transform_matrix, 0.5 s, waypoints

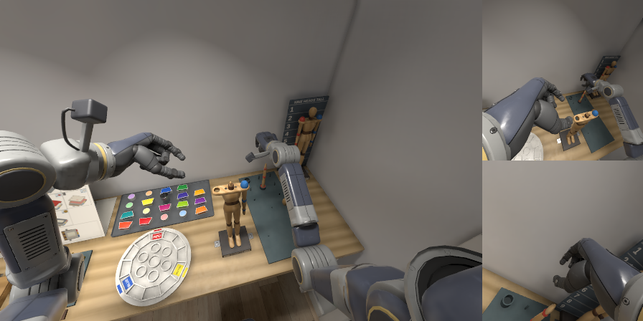R 698 -222 1016, 47 1 -88, 88 2 47, 16, tips 15 24 124, 15 65 125, 7 44 74, -10 40 66, -21 39 59. L 427 52 1243, 0 -70 -71, -100 0 0, 23, tips 15 -20 124, 15 -74 126, 6 -43 74, -10 -40 66, -22 -39 59. Base. Camera 115 -18 1529, 71 -16 -69, -21 -98 0
right matrix: -0.027 0.882 0.471 0.698 1.000 0.024 0.014 -0.222 0.001 0.472 -0.882 1.016; gripper: 0.016; thumb: 0.015 0.024 0.124; index: 0.015 0.065 0.125; middle: 0.007 0.044 0.074; ring: -0.010 0.040 0.066; little: -0.021 0.039 0.059
left matrix: 0.000 -1.000 0.000 0.427 -0.710 0.000 -0.705 0.052 0.705 -0.001 -0.710 1.243; gripper: 0.023; thumb: 0.015 -0.020 0.124; index: 0.015 -0.074 0.126; middle: 0.006 -0.043 0.074; ring: -0.010 -0.040 0.066; little: -0.022 -0.039 0.059
base: 0.000 0.000 0.000

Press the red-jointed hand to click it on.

right matrix: -0.025 0.881 0.473 0.711 1.000 0.021 0.013 -0.221 0.001 0.474 -0.881 1.008; gripper: 0.014; thumb: 0.015 0.026 0.125; index: 0.015 0.067 0.126; middle: 0.006 0.044 0.074; little: -0.021 0.040 0.059
left matrix: 0.000 -1.000 0.000 0.427 -0.710 0.000 -0.705 0.052 0.705 0.000 -0.710 1.243; index: 0.015 -0.073 0.126; little: -0.021 -0.039 0.059
